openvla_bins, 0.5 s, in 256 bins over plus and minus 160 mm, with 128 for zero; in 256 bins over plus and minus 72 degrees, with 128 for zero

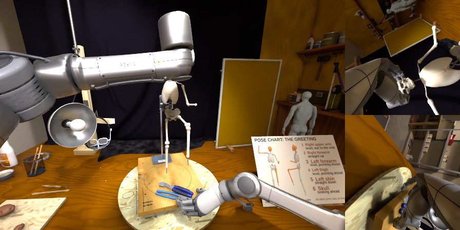R 76 341 562, -44 31 84, -76 36 -54, 78, tips 11 4 133, 25 99 135, -8 97 134, -22 99 131. L 1 -197 560, -50 -4 87, -86 14 -49, 37, tips 14 -25 133, 25 -76 135, 6 -79 135, -12 -73 132. Base. Head 0 15. Camera 543, 0 -97 -26

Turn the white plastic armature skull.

128 128 128 128 128 128 195 128 128 128 128 128 128 128 128 128 128 128 128 128 128 128 127 96 120 51 128 121 127 128 132 127 128 132 127 128 129 128 128 128 128 128 128
